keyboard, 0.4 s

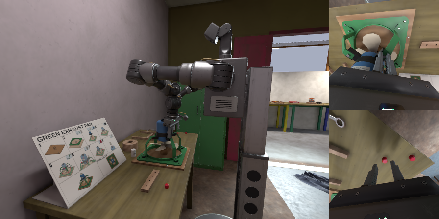R 116 397 1488, 10 98 -19, 87 0 50, 36. L 34 299 942, -7 99 13, -54 7 -84, 9. Base. Camera 459, 0 14 99, 100 0 0

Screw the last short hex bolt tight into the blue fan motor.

L> d1 r2 s1 i2 q32 l4 z7
